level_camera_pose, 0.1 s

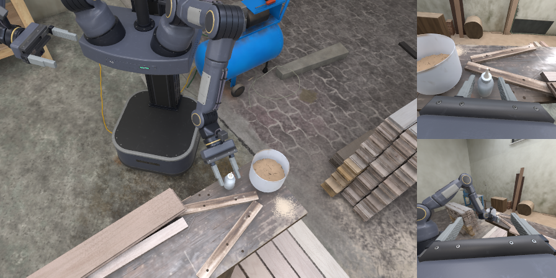R -399 629 719, 97 7 -25, -25 -2 -97, 110. L 96 963 486, 39 52 -76, -89 0 -45, 52. Camera 1013, 2 83 56, 100 -3 0
R400657430597507475475498403110 L524741372539552424411500455052

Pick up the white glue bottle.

L524743371541542419411500455052
